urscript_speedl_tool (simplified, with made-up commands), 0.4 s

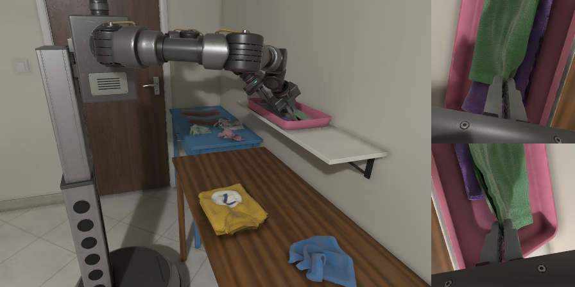R 315 312 1105, 50 75 43, 75 -62 23, 5. L 251 311 1313, 65 76 -6, -75 62 -24, 5. Base. Camera 699, 0 38 93, 100 -1 0

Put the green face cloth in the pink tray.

right: speedl(in_tool([-0.001, -0.005, 0.001, 0.01, -0.01, 0.01]), a=5)
right: rq_move(243)
left: speedl(in_tool([-0.001, 0.005, 0.000, 0.00, 0.00, 0.00]), a=5)
left: rq_move(245)
set_base([0.000, 0.000, 0.000])
